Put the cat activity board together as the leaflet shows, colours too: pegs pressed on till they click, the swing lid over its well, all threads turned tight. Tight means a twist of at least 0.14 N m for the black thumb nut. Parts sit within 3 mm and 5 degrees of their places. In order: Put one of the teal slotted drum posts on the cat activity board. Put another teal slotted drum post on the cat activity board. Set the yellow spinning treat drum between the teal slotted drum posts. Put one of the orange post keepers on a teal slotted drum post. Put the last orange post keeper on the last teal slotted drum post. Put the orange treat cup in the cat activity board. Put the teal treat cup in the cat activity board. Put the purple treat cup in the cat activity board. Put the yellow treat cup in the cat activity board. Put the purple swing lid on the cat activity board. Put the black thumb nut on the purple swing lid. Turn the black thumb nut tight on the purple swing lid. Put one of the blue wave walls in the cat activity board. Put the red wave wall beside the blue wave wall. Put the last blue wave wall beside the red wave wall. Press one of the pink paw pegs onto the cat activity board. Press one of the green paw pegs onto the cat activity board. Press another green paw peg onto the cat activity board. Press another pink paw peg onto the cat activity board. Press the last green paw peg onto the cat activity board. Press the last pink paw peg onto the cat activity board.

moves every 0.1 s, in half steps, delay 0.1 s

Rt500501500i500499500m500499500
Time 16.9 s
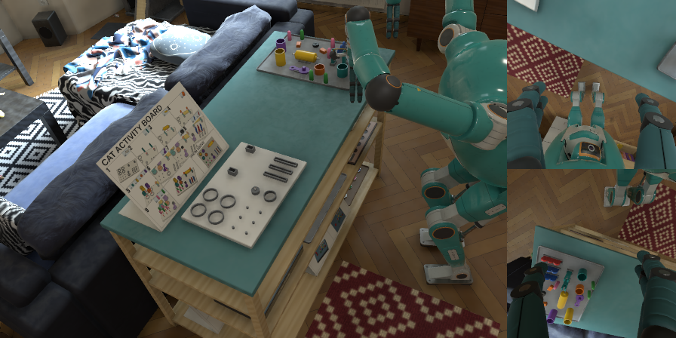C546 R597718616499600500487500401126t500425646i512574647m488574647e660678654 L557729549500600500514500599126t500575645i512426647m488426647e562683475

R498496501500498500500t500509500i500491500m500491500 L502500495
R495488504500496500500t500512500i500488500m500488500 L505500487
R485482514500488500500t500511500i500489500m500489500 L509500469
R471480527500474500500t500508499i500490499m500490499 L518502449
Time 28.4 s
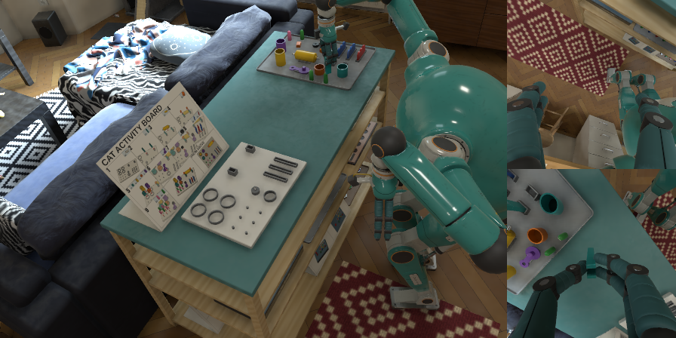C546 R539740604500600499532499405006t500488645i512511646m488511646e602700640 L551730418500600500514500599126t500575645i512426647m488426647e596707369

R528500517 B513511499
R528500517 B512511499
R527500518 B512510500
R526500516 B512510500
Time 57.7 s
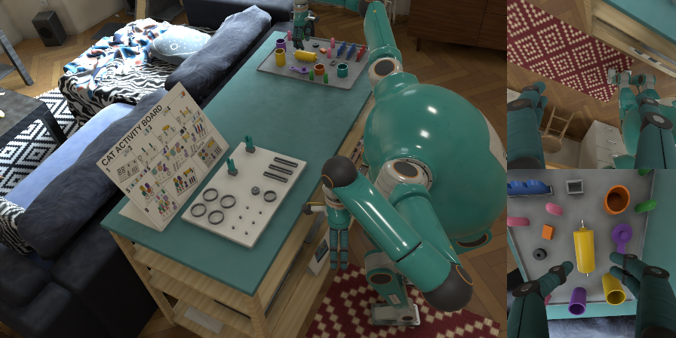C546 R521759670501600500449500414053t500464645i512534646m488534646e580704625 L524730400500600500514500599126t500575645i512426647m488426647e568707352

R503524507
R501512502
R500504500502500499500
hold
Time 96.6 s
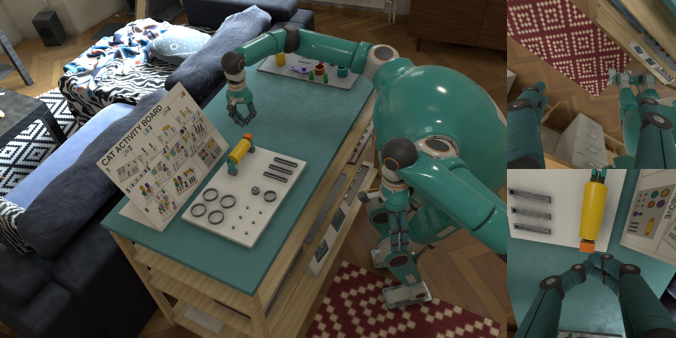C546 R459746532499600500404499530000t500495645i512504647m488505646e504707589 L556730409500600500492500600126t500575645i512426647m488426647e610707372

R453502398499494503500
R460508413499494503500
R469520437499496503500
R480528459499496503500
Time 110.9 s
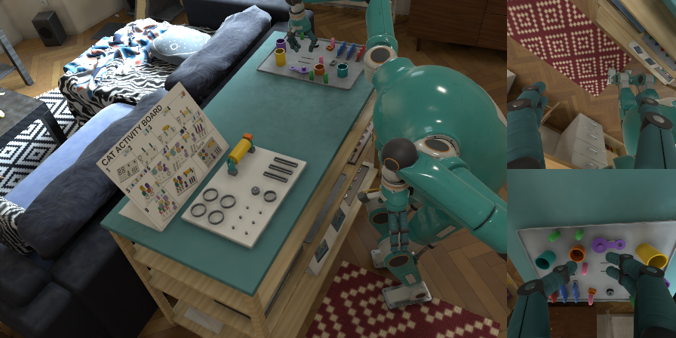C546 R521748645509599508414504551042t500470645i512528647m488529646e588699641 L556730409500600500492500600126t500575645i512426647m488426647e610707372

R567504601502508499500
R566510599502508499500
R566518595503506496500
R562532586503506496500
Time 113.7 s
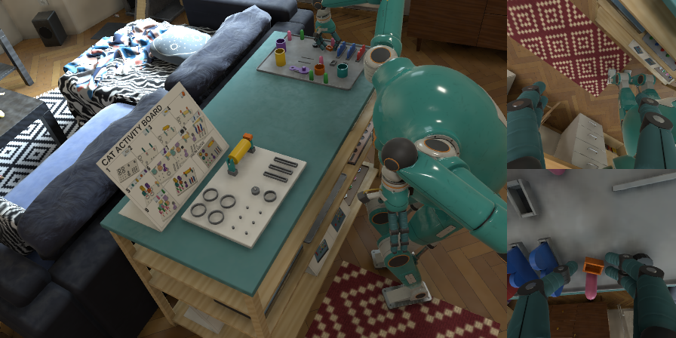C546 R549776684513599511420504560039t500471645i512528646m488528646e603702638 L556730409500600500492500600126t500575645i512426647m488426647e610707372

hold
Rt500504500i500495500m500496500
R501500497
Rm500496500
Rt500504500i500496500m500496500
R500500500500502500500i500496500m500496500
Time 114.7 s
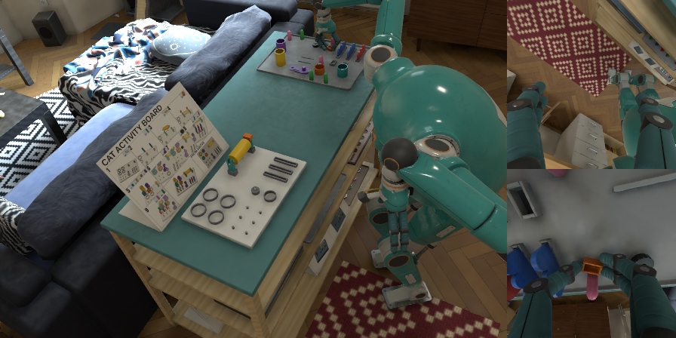C546 R549776684513599511420504561024t500479645i512519646m488521647e603703638 L556730409500600500492500600126t500575645i512426647m488426647e610707372

R500488500t500498500i500496500
R500486500i500496500
R500486500i500496500
R500486500i500496500
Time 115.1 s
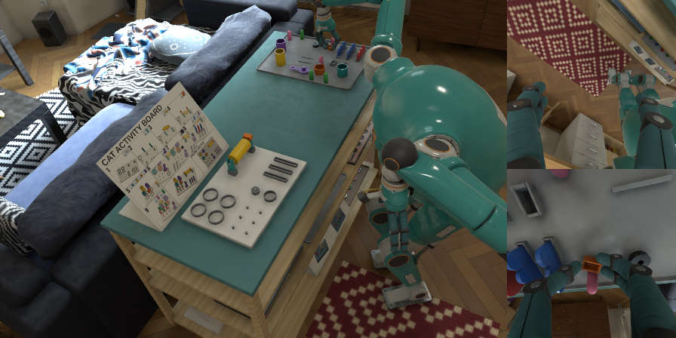C546 R549774684513599511420504560024t500477645i512514646m488522647e603703638 L556730409500600500492500600126t500575645i512426647m488426647e610707372

R500486500i500496500
R500488500i500495500
R500488500i500495500
R500492500i500495500
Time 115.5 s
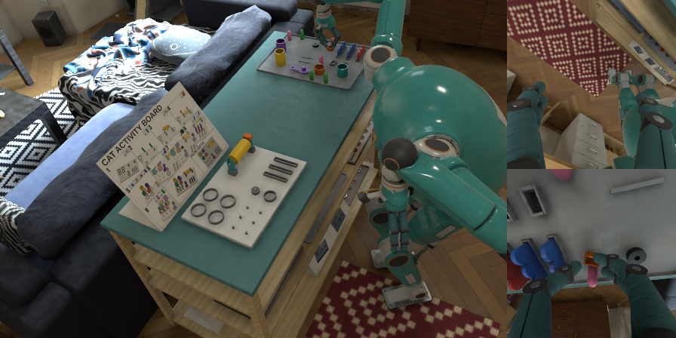C546 R549771684513599511420504561022t500477645i512510646m488522646e604702638 L556730409500600500492500600126t500575645i512426647m488426647e610707372

Ri500495500
Rt500504499i500498499m500497499
Rt500503500i500498500m500497500
Rt500504500m500496500
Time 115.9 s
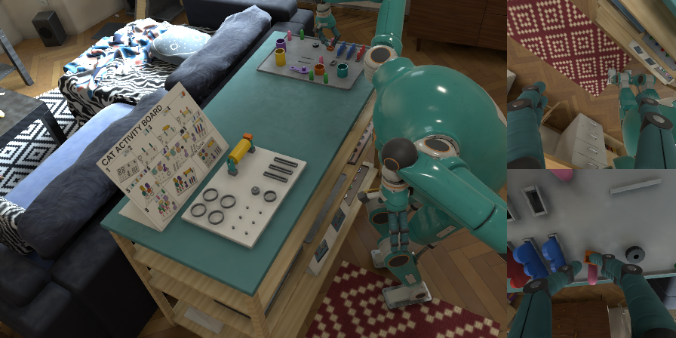C546 R549770684513599511421504561016t500479645i512505646m488520646e604702638 L556730409500600500492500600126t500575645i512426647m488426647e610707372

Rt500503501m500496501
Rt500504500m500496500
Rt500504500m500495500
Rt500505500m500495500
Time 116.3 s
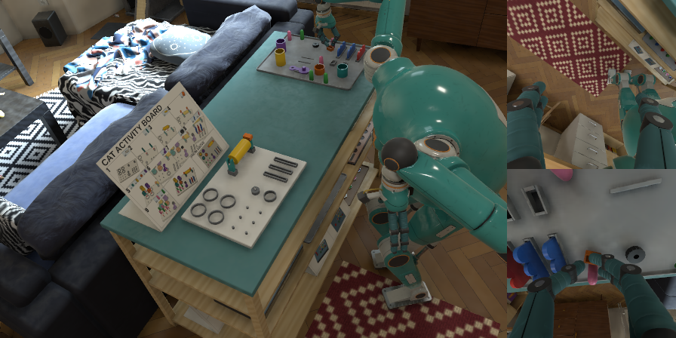C546 R549770684513599511421504561010t500483645i512504647m488516647e604702638 L556730409500600500492500600126t500575645i512426647m488426647e610707372

Rt500505500m500495500
Rt500504500m500495500
Rt500505500m500495500
Rt500498500i500509500m500502500
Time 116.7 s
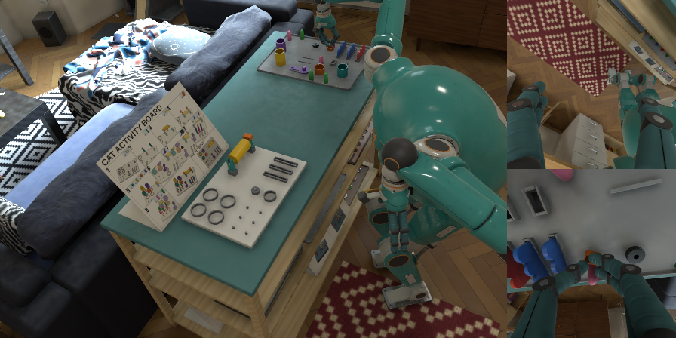C546 R549770684513599511421504561003t500488645i512504647m488511647e604702638 L556730409500600500492500600126t500575645i512426647m488426647e610707372

Rt500488500i500518500m500512500
Rt500482500i500521500m500518500
Rt500485500i500517500
hold
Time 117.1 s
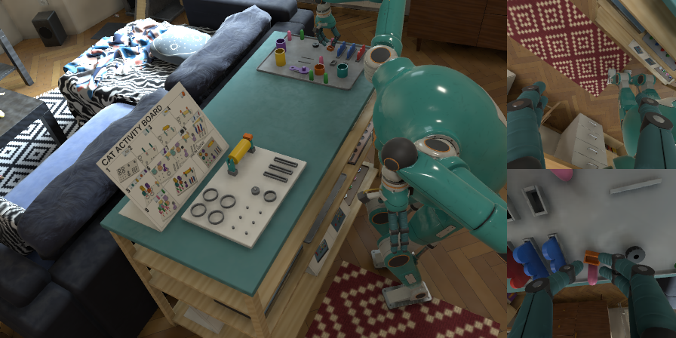C546 R549770684513599511420504561032t500474645i512523647m488524647e604702638 L556730409500600500492500600126t500575645i512426647m488426647e610707372

Ri500505500
hold
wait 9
R500502500
R502506499497498504500
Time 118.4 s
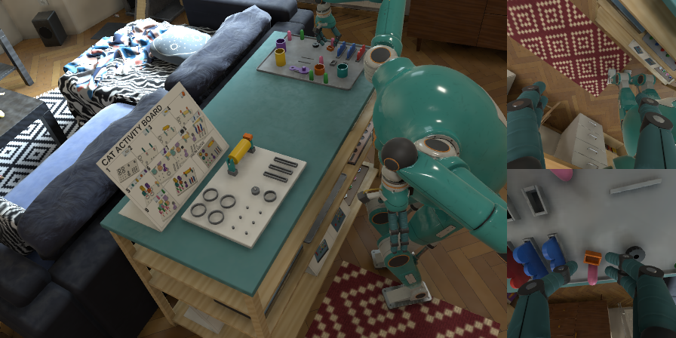C546 R549770684513599511421504561040t500471645i512528647m488528647e604702638 L556730409500600500492500600126t500575645i512426647m488426647e610707372

R502510499496498506500
R503510501496500506500
R501510502496500506500
R502510499495500507500
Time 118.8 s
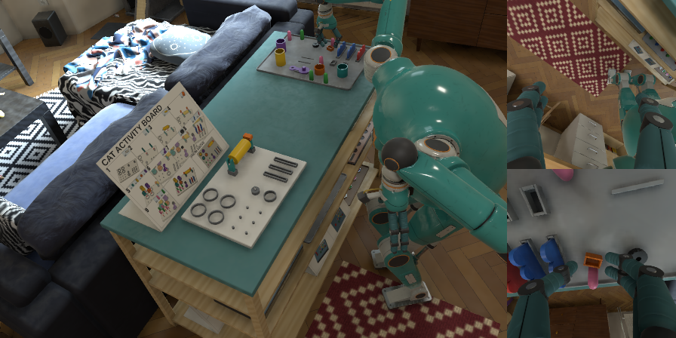C546 R549772684509599509420502560040t500471645i512528647m488528647e605702638 L556730409500600500492500600126t500575645i512426647m488426647e610707372

R502510499495500507500
R503510501496500506500
R503510501495500504500
R502508499
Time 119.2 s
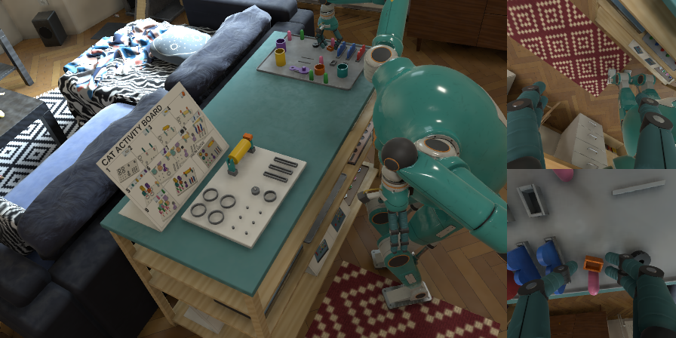C546 R550775684505600505420501560040t500471645i512528647m488528647e607704638 L556730409500600500492500600126t500575645i512426647m488426647e610707372

R500506500
R500504500
R500504500
R500504500
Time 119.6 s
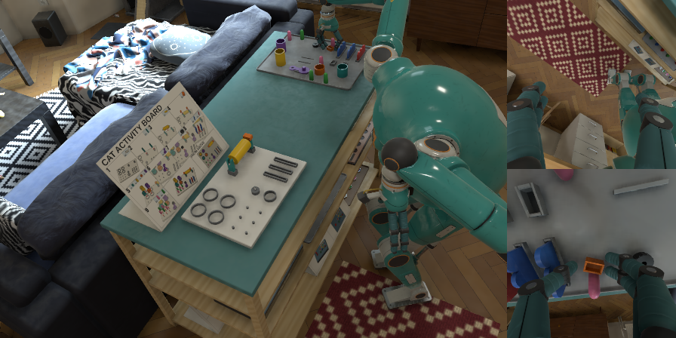C546 R550776684504600504420501560040t500471645i512528647m488528647e607705638 L556730409500600500492500600126t500575645i512426647m488426647e610707372

R500506500
R500506500
R500504500
R500504500
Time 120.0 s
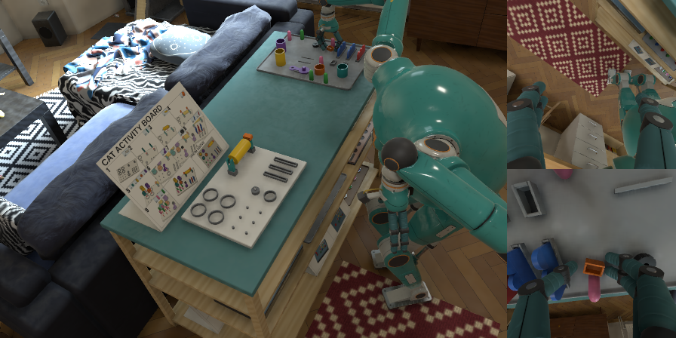C546 R550777684504600504420501560040t500471645i512528646m488528647e607705638 L556730409500600500492500600126t500575645i512426647m488426647e610707372

R500506500
R500500500
hold
Ri500501501
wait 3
R497500499502500499500t500504500i500496500m500495500
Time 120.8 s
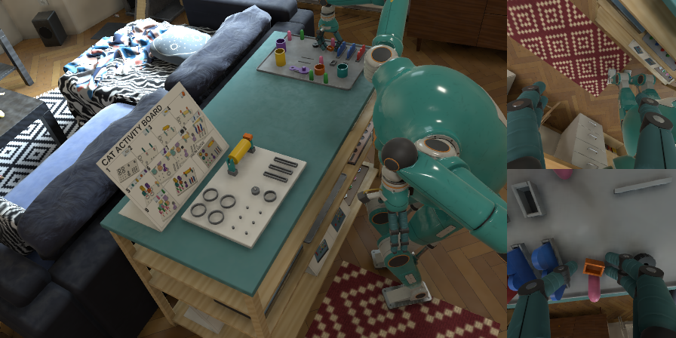C546 R550777684504600504420501560040t500471645i512528647m488528647e606705638 L556730409500600500492500600126t500575645i512426647m488426647e610707372

R497498499t500505500i500495500
Rt500505500i500495500m500495500
Rt500505500i500495500m500495500
Rt500505500i500495500m500495500
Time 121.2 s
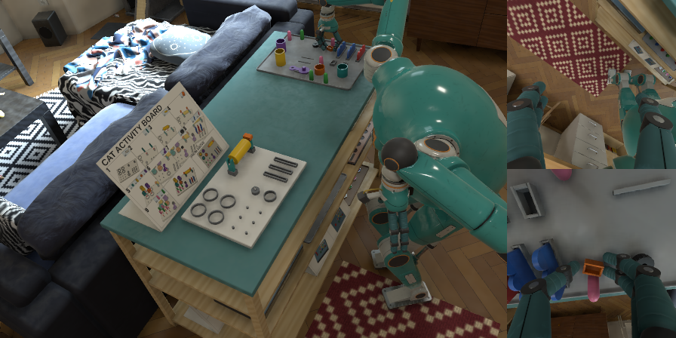C546 R549777684504600505420500560031t500475645i512524647m488523647e606704638 L556730409500600500492500600126t500575645i512426647m488426647e610707372

Rt500505500i500495500m500495500
Rt500500501i500495500m500499500
Rt500499500i500495500
Ri500495500
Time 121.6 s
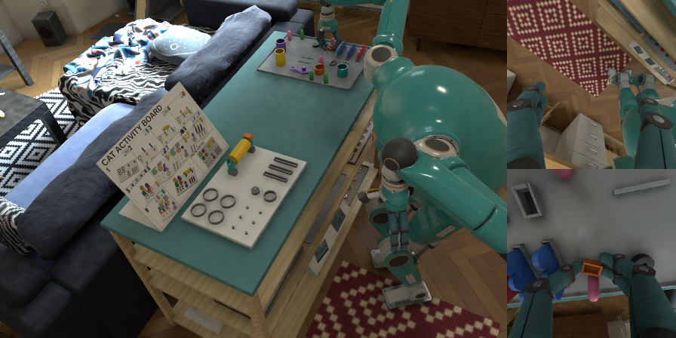C546 R549776684504600505420500560024t500478646i512518647m488521647e606704638 L556730409500600500492500600126t500575645i512426647m488426647e610707372

R500500500i500495500
R500494500i500495500
R500488500i500494500
R500486500i500494500
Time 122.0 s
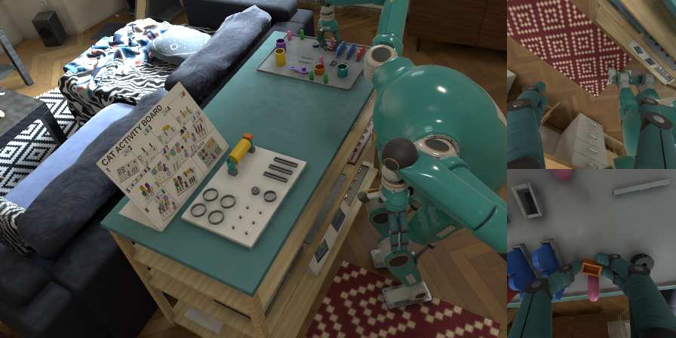C546 R549776684504600505420501560022t500477646i512512647m488521647e606704638 L556730409500600500492500600126t500575645i512426647m488426647e610707372

R500486500i500494500
R500486500t500501500i500497500m500498500
R500486500t500505498i500498498m500495498
R500486500t500509497i500496497m500492498
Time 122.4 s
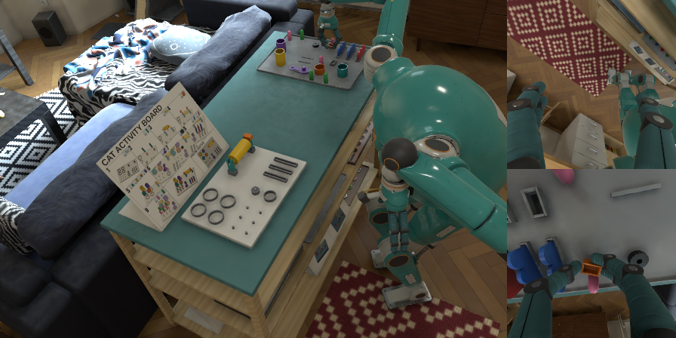C546 R549773684504600505420500560020t500477646i512507647m488521647e607703637 L556730409500600500492500600126t500575645i512426647m488426647e610707372

R500488500t500512496i500494497m500491497
Rt500510497m500491497
R500498500m500489496
Ri500498499m500488496
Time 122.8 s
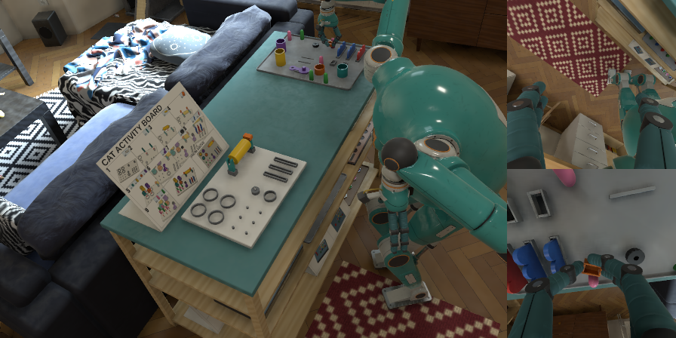C546 R549771684504600505420500560013t500481645i512502644m488521647e607703637 L556730409500600500492500600126t500575645i512426647m488426647e610707372

Rm500487496
hold
hold
R500490500
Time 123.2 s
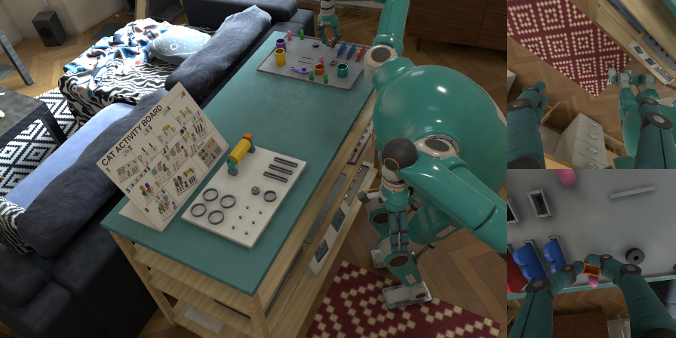C546 R549771684504600505420500560013t500481645i512501644m488521647e607703637 L556730409500600500492500600126t500575645i512426647m488426647e610707372

R499478498
R495462494
R485448487500502500500
R467442469500508500500
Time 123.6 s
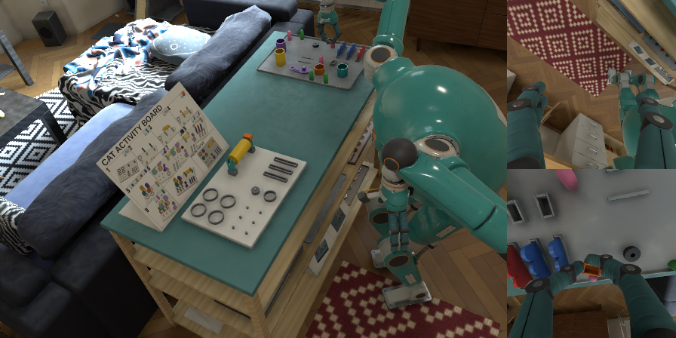C546 R549766683504600505420500560013t500481645i512501644m488521647e607702637 L556730409500600500492500600126t500575645i512426647m488426647e610707372

R450446453500512500500e481488502
R434456437498516501500e470494508
R420468423498518501500e459494511
R413482418498520501500e451496513
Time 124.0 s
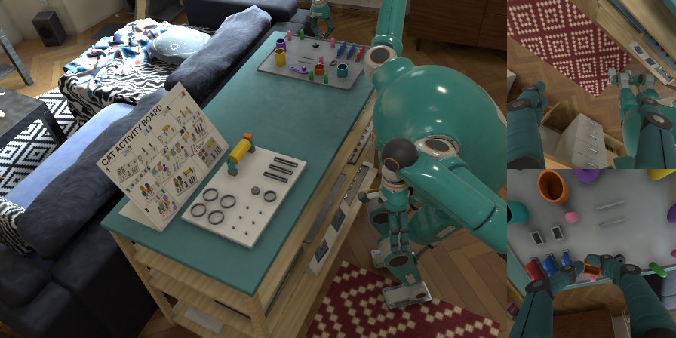C546 R539755674504600505425500566013t500481645i512501644m488520647e603699637 L556730409500600500492500600126t500575645i512426647m488426647e610707372

R411492417498522501500
R410498415498522501500
R412500414498522501500
R412500414499520503500
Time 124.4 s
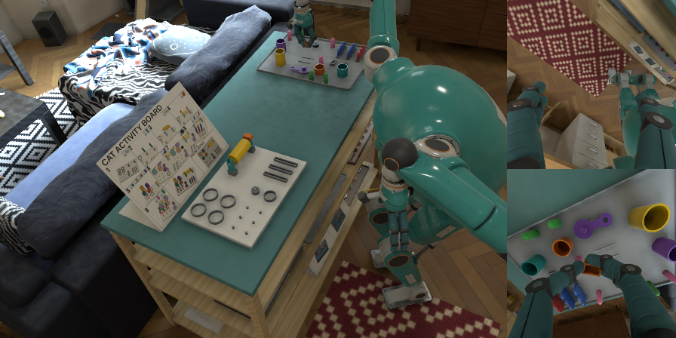C546 R520752655504600503436500577013t500481645i512501644m488520647e591698640 L556730409500600500492500600126t500575645i512426647m488426647e610707372

R411500417499520503500
R411500417499522503500
R411500417498522501500
R412500416501522502500
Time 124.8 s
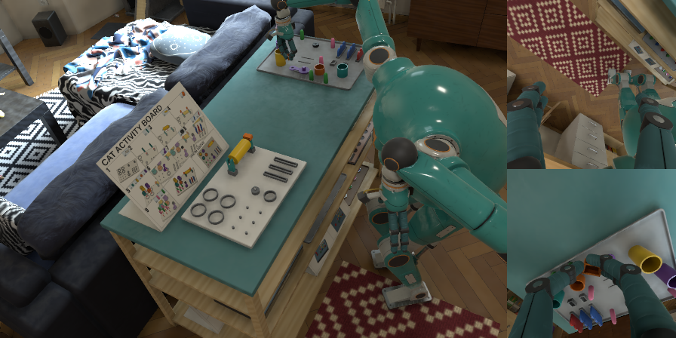C546 R500752637503600502449500586013t500481645i512501644m488520647e573700641 L556730409500600500492500600126t500575645i512426647m488426647e610707372

R412500414501520502500
R410498415499520503500
R410498415499522503500e400514464
R411500417499522503500e403512456
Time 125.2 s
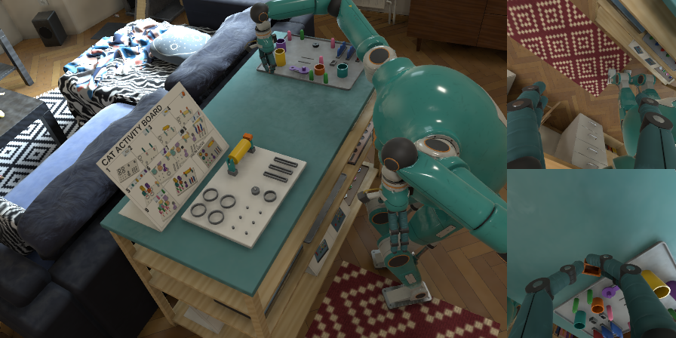C546 R481752618503600501463500593013t500481645i512501644m488520647e551705637 L556730409500600500492500600126t500575645i512426647m488426647e610707372

R412498414499520503500e403512447
R412502416501520502500
R412500416502520504500
R416500418500520504500
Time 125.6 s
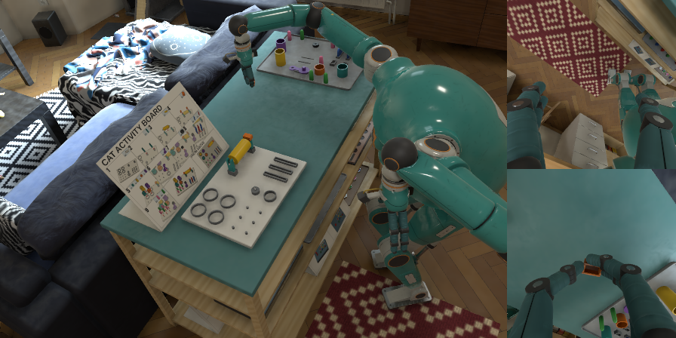C546 R462752600502600500478500598013t500481645i512501644m488520647e529707626 L556730409500600500492500600126t500575645i512426647m488426647e610707372

R421504425499518503500
R437512439501514502500
R453520454501512502500
R473520476
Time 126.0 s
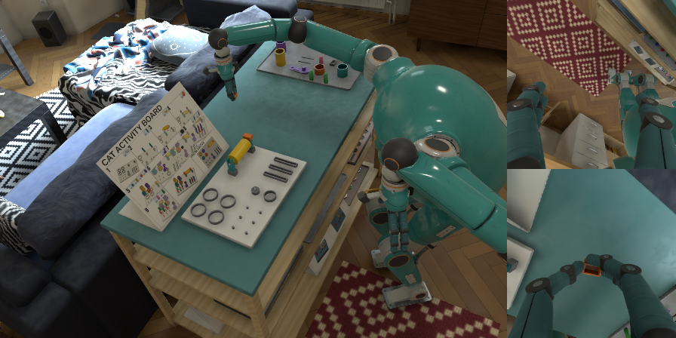C546 R445753584501600500491500600013t500481645i512501644m488520647e513710609 L556730409500600500492500600126t500575645i512426647m488426647e610707372

R488518490
R496512497
R498504501501500502500
R500502500
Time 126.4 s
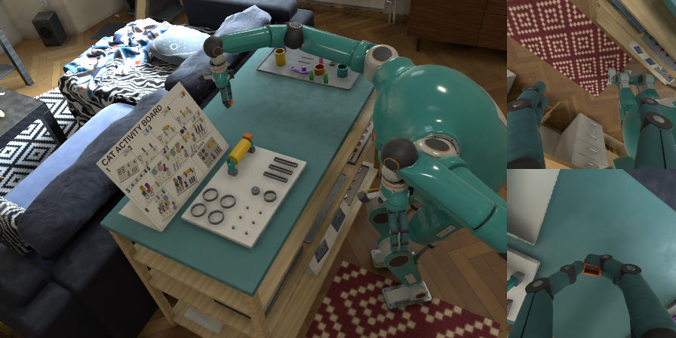C546 R441757580500600500495500600013t500481645i512501644m488520647e511711605 L556730409500600500492500600126t500575645i512426647m488426647e610707372

hold
hold
hold
R501500502499500503500
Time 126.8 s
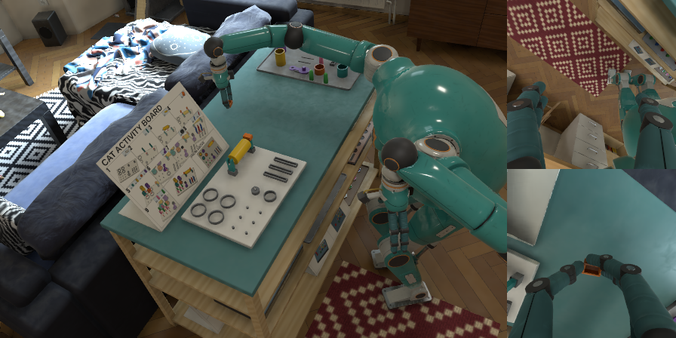C546 R441757580499600500495500600013t500481645i512501644m488520647e511712606 L556730409500600500492500600126t500575645i512426647m488426647e610707372

R501500502501500506500
R502500499503500512500e514494520
R501502497504500518500
R503502501506502526500t500507498m500486495
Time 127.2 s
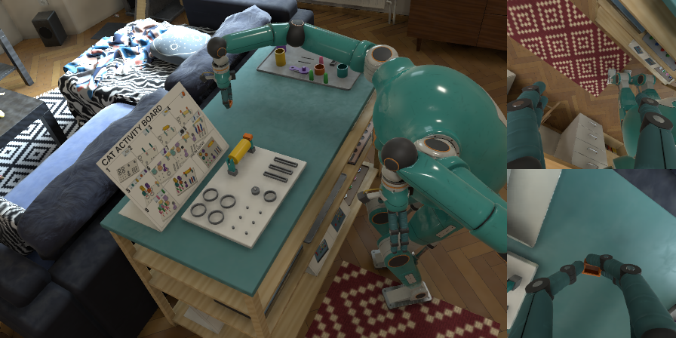C546 R441757580493600502495498600013t500481645i512501644m488520647e512711608 L556730409500600500492500600126t500575645i512426647m488426647e610707372

R503506501509502531500
R504508500508500534500
R504510498509500536500
R503514501509500536500
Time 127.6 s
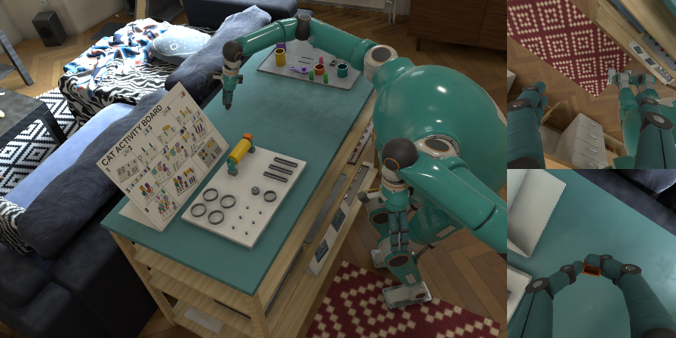C546 R441758580470595507497491600013t500480645i512500643m488520647e519711617 L556730409500600500492500600126t500575645i512426647m488426647e610707372

R503518501509500536500
R503520501509500538500e529504528
R502522499509500538500e524504522
R502526499509500538500e521512521
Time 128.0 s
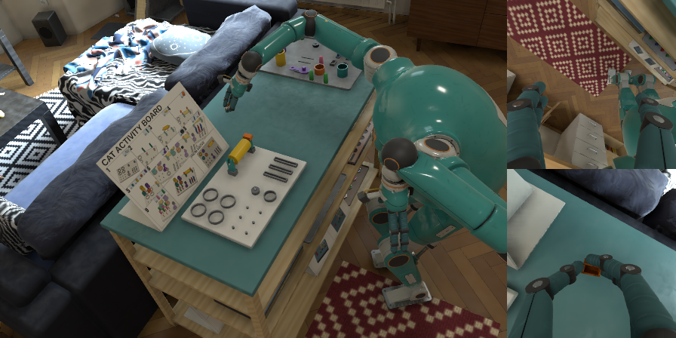C546 R441762580445582514500483599013t500480645i512500643m488520647e526712624 L556730409500600500492500600126t500575645i512426647m488426647e610707372

R503530501509500538500e518516518
R503530501508500539500
R500530500509500536500
R500532500509500536500
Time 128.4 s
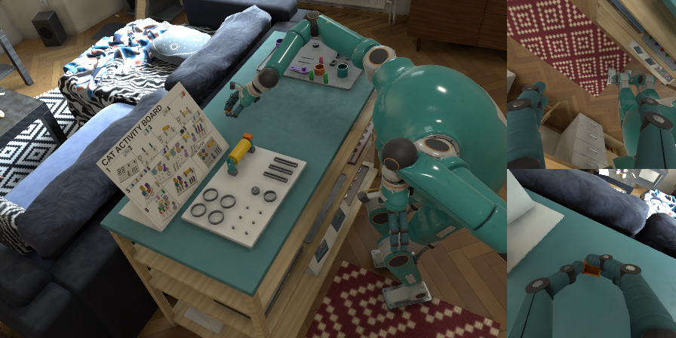C546 R442768580425563518505478597013t500480645i512500643m488520647e530715628 L556730409500600500492500600126t500575645i512426647m488426647e610707372

R501532497508500534500e499554503
R501530497507500528500e503572505
R500524500506500522500e507572505
R501516502503500516500e504550500
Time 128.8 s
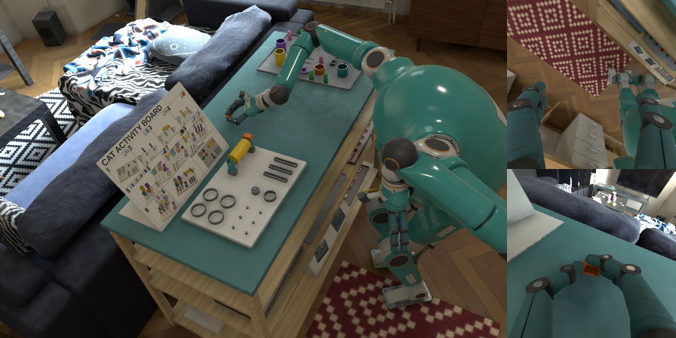C546 R441774580413544521510475596013t500480645i512500643m488520647e530726629 L556730409500600500492500600126t500575645i512426647m488426647e610707372

R501508502503502510500e505532502
R500504500503500505500e502518499
hold
R500502500
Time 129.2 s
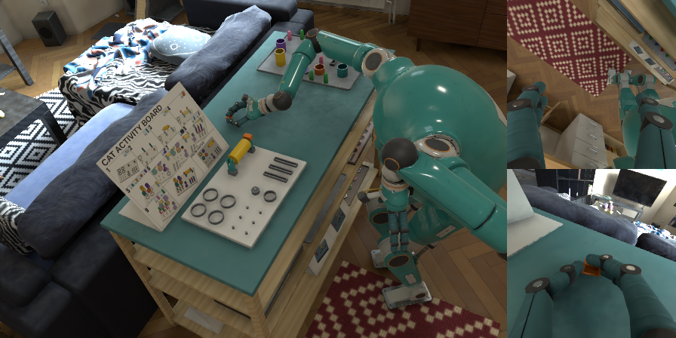C546 R442776580410538522512474596013t500480645i512500643m488520647e531734629 L556730409500600500492500600126t500575645i512426647m488426647e610707372

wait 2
R500502500
R500504500e503510501
R500506500e502514499
Re502514499
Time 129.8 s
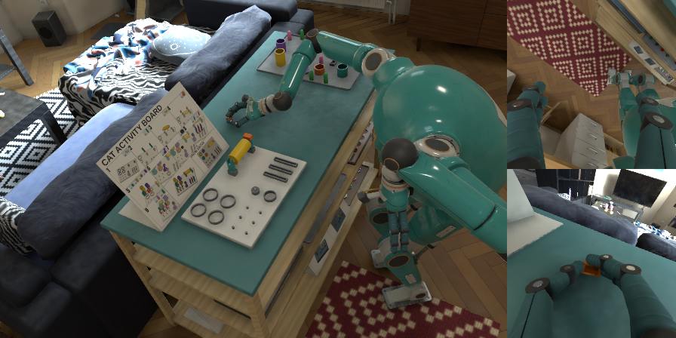C546 R442776580410538522512474596013t500480645i512500643m488520647e531735629 L556730409500600500492500600126t500575645i512426647m488426647e610707372

R500504500
R500504500e505516502
R500504500e504518500
R500506500e504518500
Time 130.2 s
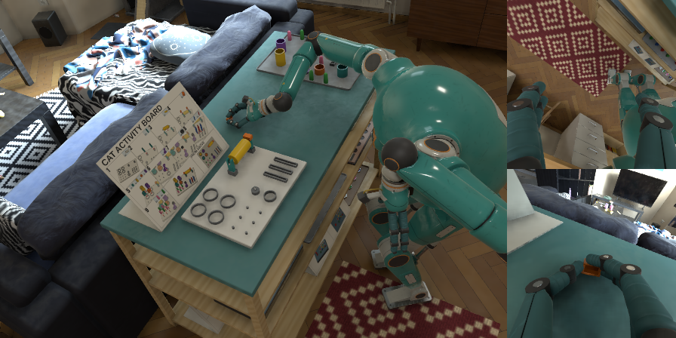C546 R441777580410538522512474596013t500480645i512500643m488520647e532738630 L556730409500600500492500600126t500575645i512426647m488426647e610707372

Re502512499
R500504500
R500506500e504514500
Re506522499
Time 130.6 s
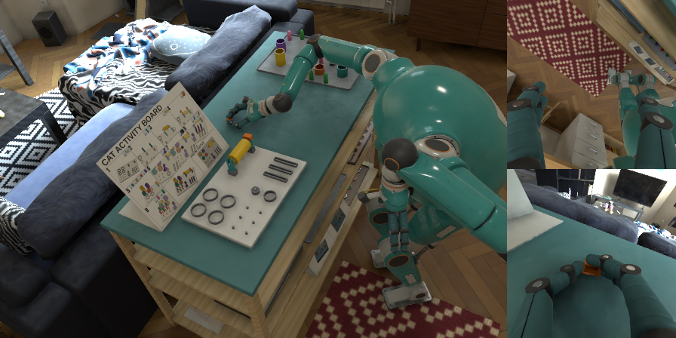C546 R442778580410538522512473596013t500480645i512500643m488520646e533740630 L556730409500600500492500600126t500575645i512426647m488426647e610707372

R500500500e500500500
hold
hold
hold
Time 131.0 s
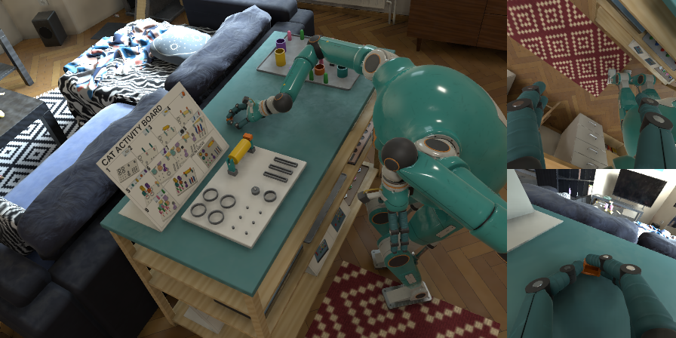C546 R442778580410538522512473596013t500480645i512500643m488520646e533741630 L556730409500600500492500600126t500575645i512426647m488426647e610707372

hold
hold
Rm500488496
Rt500504499m500494498
Rt500499500m500500501
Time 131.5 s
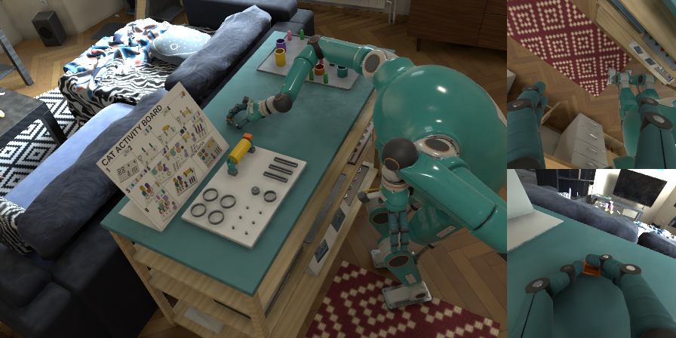C546 R442778580410538522512474596013t500480645i512500643m488520646e533741630 L556730409500600500492500600126t500575645i512426647m488426647e610707372

Rt500498500i500502500m500502500
Rt500497500i500503500m500503500
Rt500496499i500505500m500504499
Rt500492500i500516502m500508500
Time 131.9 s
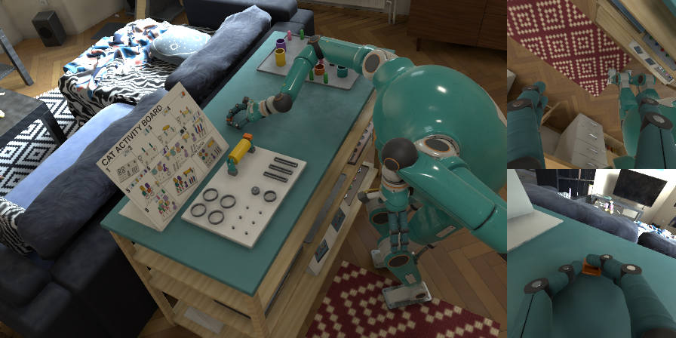C546 R442778580410538522512474596017t500478645i512501643m488522647e533741630 L556730409500600500492500600126t500575645i512426647m488426647e610707372

Rt500489500i500524503m500511500
Rt500493500i500525503m500507500
Rt500496500
hold
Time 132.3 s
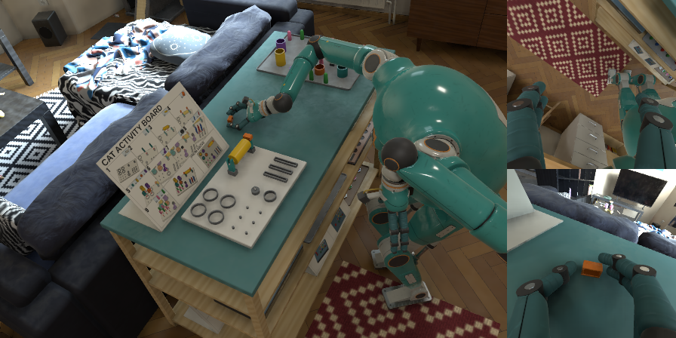C546 R442778580410538522512474596041t500469645i512522646m488531647e533741630 L556730409500600500492500600126t500575645i512426647m488426647e610707372

Ri500504500
Rt500498501i500502500
hold
Re503508501
hold
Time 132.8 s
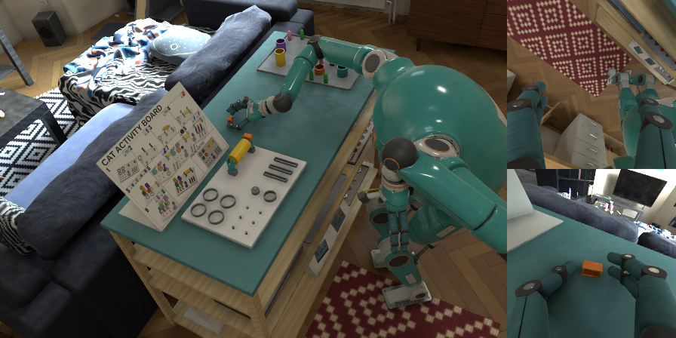C546 R442777580410538522512474596047t500467646i512531646m488532646e533742630 L556730409500600500492500600126t500575645i512426647m488426647e610707372

Re504516500
hold
Re504514498
R504500498
